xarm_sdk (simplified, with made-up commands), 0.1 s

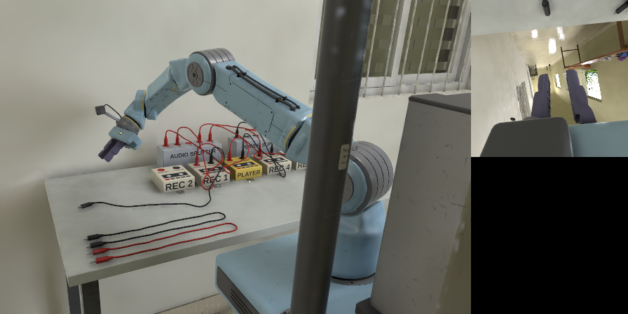R 673 311 137, -23 74 -63, -96 -29 1, 20. Base. Camera -409 529 519, 81 -48 -33, -50 -87 5
arm.set_servo_cartesian([672.7, 310.7, 137.0, 178.9, 50.7, -74.1])
arm.set_gripper_position(241)
base.move(0.0, 0.0, 0.0)

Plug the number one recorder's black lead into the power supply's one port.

arm.set_servo_cartesian([666.2, 333.9, 90.0, 179.5, 50.6, -74.2])
base.move(-0.1, -0.2, 0.0)
